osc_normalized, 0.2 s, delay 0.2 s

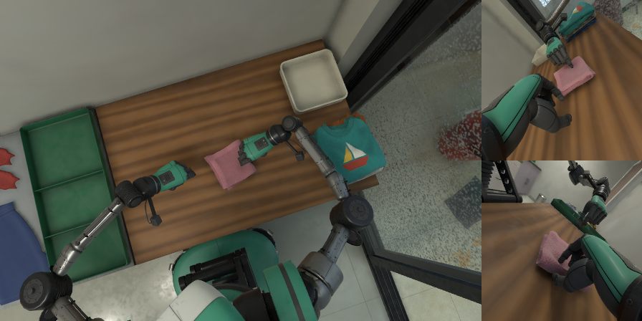R 471 -237 23, -8 38 -92, -16 91 39, 13, tips 15 26 124, 16 65 126, 6 44 74, -10 41 66, -22 39 60. L 470 -22 81, 4 -21 -98, -21 95 -21, 17, tips 15 -24 124, 15 -70 125, 6 -43 74, -10 -40 66, -21 -39 60. Base. Camera 301 -155 1164, 16 -5 -99, -32 -95 0

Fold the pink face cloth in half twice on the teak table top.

[-0.001, 0.008, -0.004, 0.101, 0.019, -0.001, 0.90, 0.000, 0.006, 0.006, 0.000, -0.022, 0.001, 0.000, 0.000, 0.000, 0.000, 0.000, 0.000, 0.000, 0.000, 0.000, 0.000, 0.000, 0.000, 0.000, 0.000, 0.000, 0.64, 0.000, 0.000, 0.000, 0.000, 0.000, 0.000, 0.000, 0.000, 0.000, 0.000, 0.000, 0.000, 0.000, 0.000, 0.000, 0.000, 0.000, 0.000]
